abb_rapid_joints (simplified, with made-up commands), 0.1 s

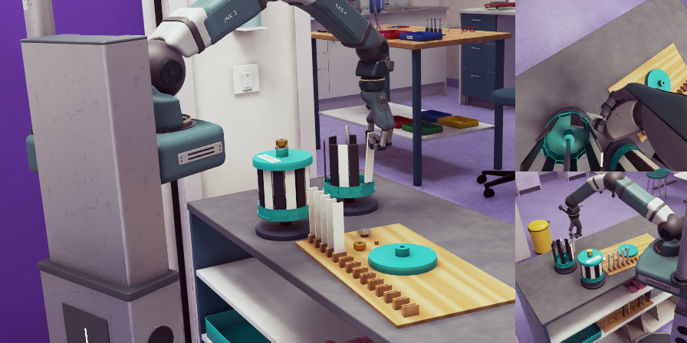R joints 7 57 69 55 98, 692 -45 191, 15 58 -80, -21 -77 -60, 0, tips 18 49 120, 22 57 98, 4 60 103. Torso joints 767. Base. Camera -900 -1119 628, 71 65 -25, 66 -75 -6
MoveAbsJ [7.0,57.0,68.9,54.5,98.0], v10, fine, tool0;
g_MoveTo 0.0;
Set_thumb [17.6,49.3,119.9];
Set_index [21.5,57.5,97.9];
Set_middle [4.2,60.0,103.1];
Set_torso [767.2];
Set_base [0.0,0.0,0.0];

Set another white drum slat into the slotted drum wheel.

MoveAbsJ [6.7,57.1,69.1,53.9,97.8], v50, fine, tool0;
g_MoveTo 0.1;
Set_thumb [17.3,55.0,117.2];
Set_index [21.5,55.7,97.9];
Set_middle [4.3,59.1,103.1];
Set_base [-0.1,0.0,0.0];
